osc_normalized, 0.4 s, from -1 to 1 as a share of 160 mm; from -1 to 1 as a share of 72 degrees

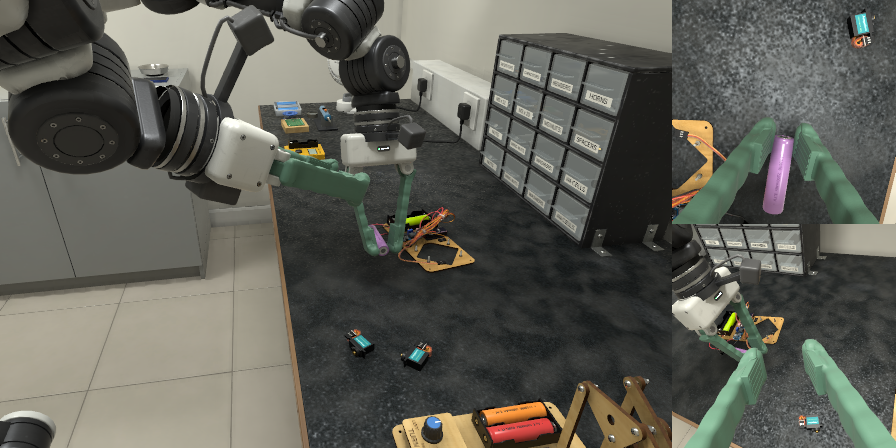R 673 -42 230, 78 42 -47, 48 -88 0, 34. L 764 88 67, 1 -30 -95, -100 -6 0, 16. Camera 592 -479 421, 16 86 -48, 98 -18 0

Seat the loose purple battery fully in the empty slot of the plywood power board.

[0.260, 0.251, -0.240, 0.000, 0.000, 0.000, 0.45, 0.196, 0.257, 0.152, 0.013, -0.034, 0.340, 1.00]
